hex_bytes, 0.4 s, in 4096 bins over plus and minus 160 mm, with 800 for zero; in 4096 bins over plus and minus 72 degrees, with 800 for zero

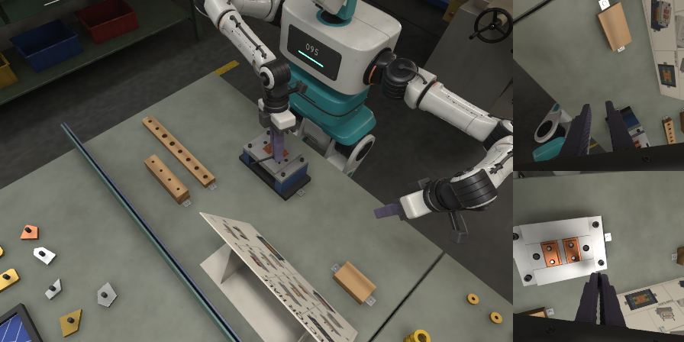R 67 813 627, 7 97 -22, 42 -23 -88, 6. L 328 775 426, -28 91 31, -90 -14 -40, 26. Base. Camera 983, 1 82 58, 100 -1 0

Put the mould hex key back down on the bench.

7D57957FB75A83A467FFF800800800800800800CC1800800800
